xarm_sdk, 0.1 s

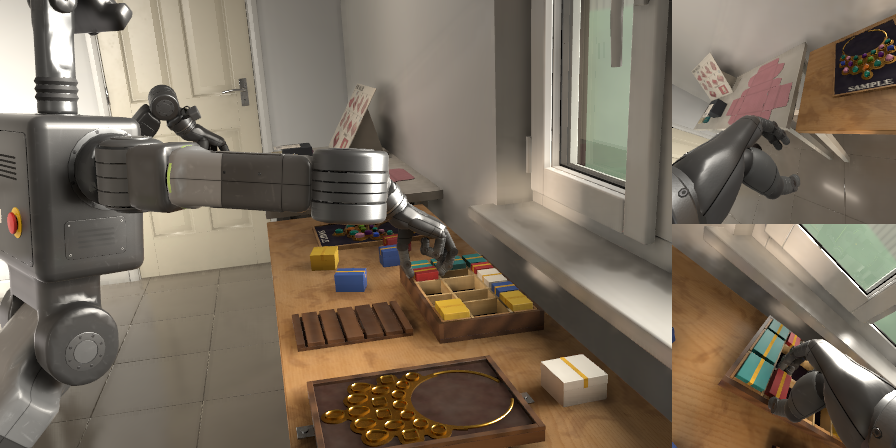R 519 -373 51, 2 0 -100, 80 -60 1, 41, tips 15 18 125, 24 74 125, 6 74 126, -11 43 56, -22 42 51. L 516 301 172, 0 0 -100, -100 0 0, 47, tips 15 -16 125, 24 -78 125, 6 -78 126, -10 -40 66, -22 -39 59. Base. Camera -340 -1070 466, 65 71 -28, 72 -69 -8
right.set_servo_cartesian([518.7, -373.0, 50.9, 179.2, -0.7, 53.1])
right.set_gripper_position(364)
right.move_thumb(15.1, 18.0, 124.7)
right.move_index(23.7, 74.1, 125.4)
right.move_middle(6.4, 74.1, 125.6)
right.move_ring(-10.6, 42.9, 56.2)
right.move_little(-22.2, 42.1, 51.1)
left.set_servo_cartesian([516.3, 300.7, 172.2, -180.0, 0.1, -89.9])
left.set_gripper_position(419)
left.move_thumb(14.9, -15.8, 124.7)
left.move_index(23.9, -78.0, 125.5)
left.move_middle(5.8, -78.2, 125.8)
left.move_ring(-9.6, -40.5, 65.6)
left.move_little(-21.5, -39.5, 59.1)
base.move(0.0, 0.0, 0.0)

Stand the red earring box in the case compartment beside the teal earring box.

right.set_servo_cartesian([519.4, -372.2, 65.7, 179.2, -0.7, 53.1])
right.set_gripper_position(419)
right.move_thumb(15.1, 13.9, 124.7)
right.move_index(23.6, 78.1, 125.4)
right.move_middle(6.4, 78.1, 125.6)
right.move_ring(-10.8, 43.2, 56.1)
right.move_little(-21.5, 41.3, 50.8)
left.set_servo_cartesian([516.4, 301.0, 172.0, -180.0, 0.1, -89.9])
left.move_thumb(14.9, -15.9, 124.7)
left.move_index(23.8, -78.2, 125.5)
left.move_ring(-9.6, -40.5, 65.7)
left.move_little(-21.3, -39.1, 58.3)
base.move(0.0, -0.1, 0.0)
